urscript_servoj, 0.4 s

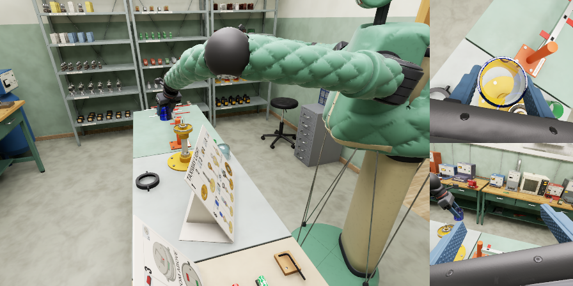R joints 18 86 -7 124 -84 15 -25, 721 -414 1330, 81 58 -7, 56 -74 37, 110. L joints 105 29 -117 91 -92 38 26, 935 13 1065, 43 -37 -82, -66 -75 0, 59. Torso joints 737. Base. Camera 478 1086 1474, 17 -87 -46, -98 -18 -2
servoj([0.3070, 1.4999, -0.1272, 2.1616, -1.4712, 0.2538, -0.4446]) # right
rq_move(0) # right
servoj([1.8333, 0.5019, -2.0335, 1.5954, -1.6112, 0.6657, 0.4480]) # left
rq_move(118) # left
set_torso([0.737])
set_base([0.000, 0.000, 0.0000])

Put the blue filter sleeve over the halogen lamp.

servoj([0.3117, 1.4954, -0.1298, 2.1598, -1.4737, 0.2585, -0.4441]) # right
servoj([1.9198, 0.5536, -2.0471, 1.7822, -1.6859, 0.7004, 0.6082]) # left
rq_move(130) # left
set_base([0.000, 0.000, -0.0002])
